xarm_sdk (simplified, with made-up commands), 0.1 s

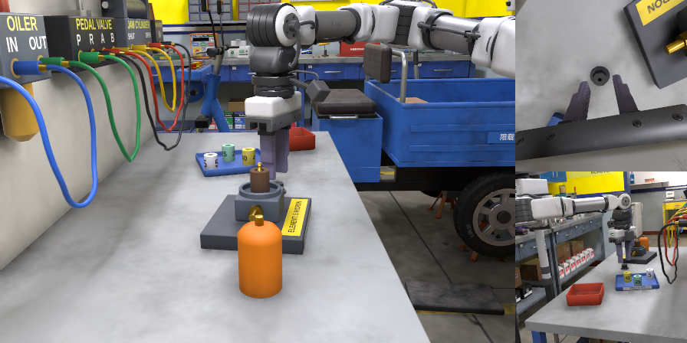R 648 -71 42, 0 1 -100, 44 90 1, 35. Camera 643 675 266, 4 -96 -29, -100 -4 -2
arm.set_servo_cartesian([648.3, -70.8, 42.1, 179.6, -0.3, 153.6])
arm.set_gripper_position(267)

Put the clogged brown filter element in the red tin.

arm.set_servo_cartesian([651.2, -52.0, 82.1, 179.6, -0.4, 153.7])
arm.set_gripper_position(306)
